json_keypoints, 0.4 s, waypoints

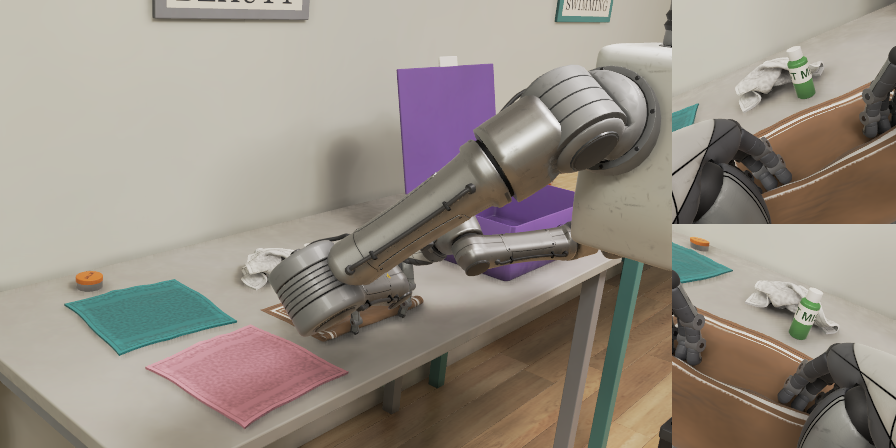R 585 -48 18, 4 27 -96, 100 0 4, 77, tips 11 4 134, 25 97 135, 7 97 135, -12 98 131. L 585 80 18, 3 -27 -96, -100 1 -3, 66, tips 12 -10 134, 25 -91 135, 7 -95 135, -11 -93 132. Base. Camera -357 1099 667, 66 -69 -31, -71 -71 7
{"right": {"points": [580.2, -80.7, 133.8, 536.4, -48.2, 16.5, 633.2, -48.6, 20.3], "thumb": [11.0, 4.2, 133.9], "index": [25.1, 97.2, 135.3], "middle": [6.8, 97.4, 135.3], "ring": [-11.8, 97.8, 131.5]}, "left": {"points": [581.5, 112.6, 133.9, 542.1, 80.5, 16.9, 628.5, 80.1, 19.9], "thumb": [12.0, -10.5, 134.3], "index": [24.9, -91.4, 135.5], "middle": [6.7, -94.8, 135.4], "ring": [-11.5, -93.1, 131.5]}, "base": [0.0, 0.0, 0.000]}

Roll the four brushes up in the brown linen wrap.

{"right": {"points": [581.1, -80.5, 132.9, 545.6, -48.0, 15.8, 626.4, -48.3, 19.1], "thumb": [12.0, 17.2, 133.8], "index": [24.1, 89.7, 135.3], "middle": [6.8, 93.5, 135.3], "ring": [-11.8, 91.7, 131.5]}, "left": {"points": [583.4, 112.3, 133.0, 543.0, 80.2, 15.9, 631.6, 79.7, 19.1], "thumb": [11.2, -7.9, 134.3], "index": [24.7, -94.0, 135.5], "middle": [6.7, -92.9, 135.4], "ring": [-11.5, -94.6, 131.4]}, "base": [0.0, 0.1, 0.000]}
